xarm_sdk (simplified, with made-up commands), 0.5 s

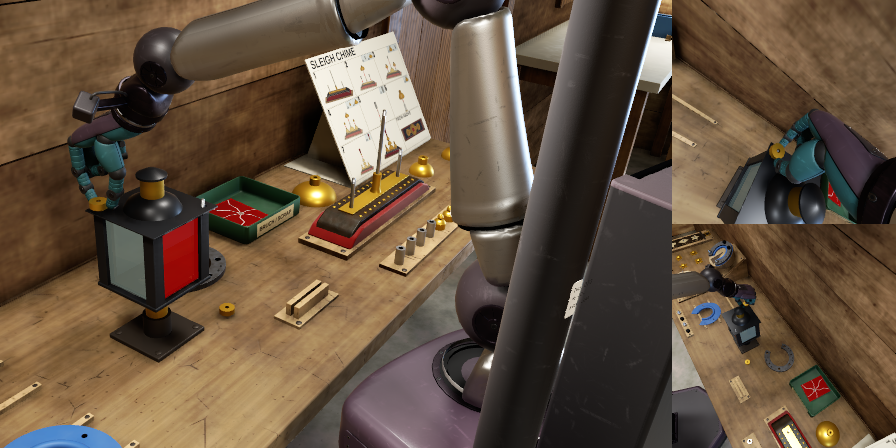R 548 260 231, 0 0 -100, 94 33 0, 10, tips 12 29 124, 15 63 125, 7 45 62, -10 43 56, -22 42 51. Camera -295 596 665, 65 -60 -46, -64 -76 8
arm.set_servo_cartesian([547.5, 259.6, 231.0, 179.8, 0.1, 109.4])
arm.set_gripper_position(84)
arm.move_thumb(12.3, 29.4, 123.9)
arm.move_index(15.4, 62.8, 125.1)
arm.move_middle(6.6, 45.0, 62.3)
arm.move_ring(-9.9, 42.6, 55.7)
arm.move_little(-21.8, 41.8, 50.9)

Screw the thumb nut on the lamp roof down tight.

arm.set_servo_cartesian([546.7, 261.7, 231.0, 179.9, 0.0, 109.5])
arm.set_gripper_position(183)
arm.move_thumb(15.6, 22.0, 124.0)
arm.move_index(15.4, 71.3, 125.1)
arm.move_middle(6.6, 43.6, 72.2)
arm.move_ring(-9.8, 40.4, 62.8)
arm.move_little(-21.3, 40.2, 55.5)
